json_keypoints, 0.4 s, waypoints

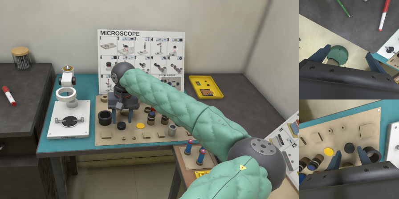R 836 -284 41, 0 0 -100, -23 97 0, 50. L 671 238 255, 0 0 -100, 50 -87 0, 110. Camera 117 -381 680, 81 0 -59, 7 -99 10
{"right": {"points": [835.9, -284.0, 160.9, 844.4, -317.7, 40.8, 827.9, -249.6, 41.0]}, "left": {"points": [670.8, 237.8, 374.7, 703.3, 181.2, 254.9, 638.8, 294.1, 254.6]}}

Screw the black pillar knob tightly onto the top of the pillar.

{"right": {"points": [836.7, -281.2, 135.5, 845.2, -314.9, 15.4, 828.7, -246.8, 15.6]}, "left": {"points": [670.6, 238.2, 374.8, 703.1, 181.4, 255.1, 638.6, 294.3, 254.6]}}
